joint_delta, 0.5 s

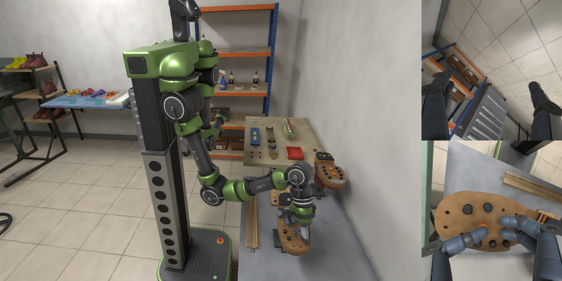R joints 16 12 113 -22 -107 -138, 489 -351 1017, -8 21 -97, -36 90 23, 17, tips 0 -14 123, 12 20 131, -12 20 130. L joints 79 -14 117 -28 -108 -33, 82 564 884, -2 48 -88, -70 -63 -33, 126, tips 0 75 145, 12 -74 147, -12 -74 147. Torso joints 699. Base. Camera 306 -954 1703, -16 86 -48, 99 16 -3

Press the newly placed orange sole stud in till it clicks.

R501491484506516507518t500481514i500500500m500500500 L497500504499496501500 T498 B500500500
